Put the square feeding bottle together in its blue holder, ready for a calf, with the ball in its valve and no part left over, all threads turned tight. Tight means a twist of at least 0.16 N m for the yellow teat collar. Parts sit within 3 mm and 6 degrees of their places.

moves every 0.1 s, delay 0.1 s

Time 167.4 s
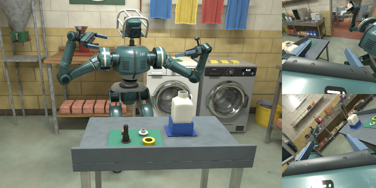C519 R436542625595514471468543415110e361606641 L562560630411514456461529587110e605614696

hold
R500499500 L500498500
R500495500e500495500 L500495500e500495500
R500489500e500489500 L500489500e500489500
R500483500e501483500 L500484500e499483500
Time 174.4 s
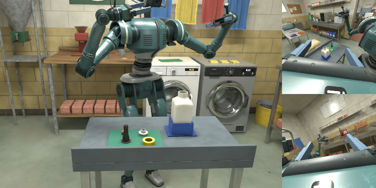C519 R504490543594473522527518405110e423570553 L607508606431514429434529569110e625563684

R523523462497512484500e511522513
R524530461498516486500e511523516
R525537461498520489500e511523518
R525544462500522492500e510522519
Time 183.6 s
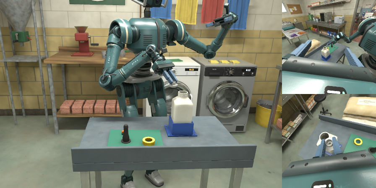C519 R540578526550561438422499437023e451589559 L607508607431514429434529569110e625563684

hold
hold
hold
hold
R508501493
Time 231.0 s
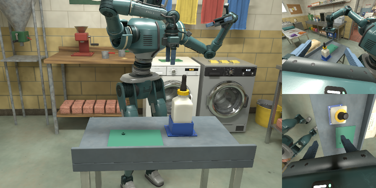C519 R534557536500600500518500402075e459490537 L607508606431514429434529569110e625563684

hold
hold
hold
hold
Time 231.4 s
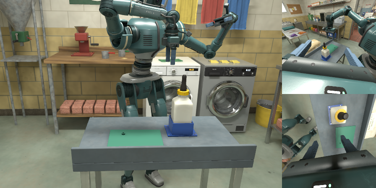C519 R534557536500600500518500402075e459490537 L607508606431514429434529569110e625563684

done
